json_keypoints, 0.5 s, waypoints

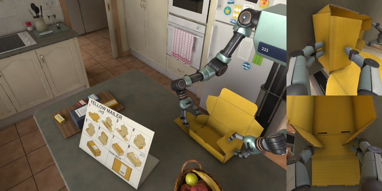R 521 -160 41, -2 61 -79, 100 4 0, 84, tips 0 -51 147, 12 52 150, -12 48 148. L 510 110 78, 3 -66 -75, 2 -75 66, 51, tips 0 34 146, 12 -34 147, -12 -34 147. Base. Camera 1219 407 942, -41 -66 -63, -83 56 -4
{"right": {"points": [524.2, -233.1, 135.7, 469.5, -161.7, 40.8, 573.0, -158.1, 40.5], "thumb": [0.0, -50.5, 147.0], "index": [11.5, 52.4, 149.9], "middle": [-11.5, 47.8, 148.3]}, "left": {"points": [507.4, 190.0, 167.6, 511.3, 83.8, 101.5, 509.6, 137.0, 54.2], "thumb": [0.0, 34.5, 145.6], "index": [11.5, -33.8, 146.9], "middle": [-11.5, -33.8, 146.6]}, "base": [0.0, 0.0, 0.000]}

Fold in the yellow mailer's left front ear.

{"right": {"points": [524.4, -232.9, 136.1, 495.0, -160.6, 41.2, 548.0, -158.7, 41.1], "thumb": [0.0, -20.8, 140.3], "index": [11.5, 26.9, 145.7], "middle": [-11.5, 23.2, 144.1]}, "left": {"points": [507.5, 190.1, 166.1, 511.2, 84.4, 99.5, 509.6, 136.6, 53.2], "thumb": [0.0, 33.4, 144.6], "index": [11.5, -33.7, 147.0], "middle": [-11.5, -34.2, 146.7]}, "base": [0.2, 0.0, 0.000]}
